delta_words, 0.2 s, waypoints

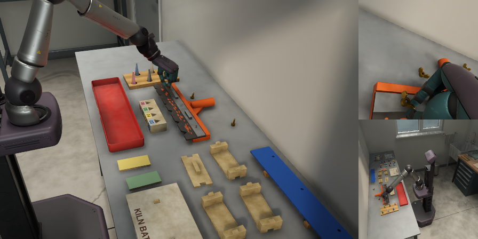R -36 675 1255, 0 100 0, 99 0 -12, 1, tips 16 29 124, 17 47 124, 7 44 66, -9 40 58, -21 40 53. Base. Camera 1578, 1 56 83, 100 -1 0

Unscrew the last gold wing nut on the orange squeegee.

R up 11 away 1 tipaway 0 close 1t500510497i501491496m500500498r500501498l500500499 B500500500
